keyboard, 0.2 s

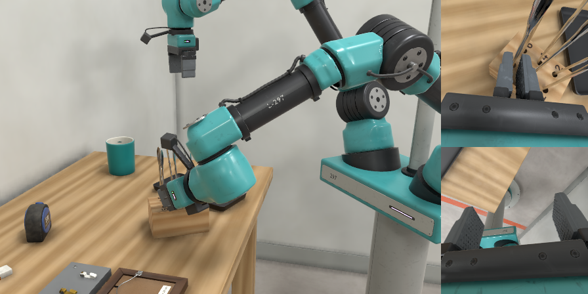R -111 181 1284, 0 100 0, -42 0 91, 94. L -105 372 832, -62 48 62, 69 -4 72, 9. Camera 464, 0 31 95, 100 0 0

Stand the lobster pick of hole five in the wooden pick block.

L> d6 r1 s6
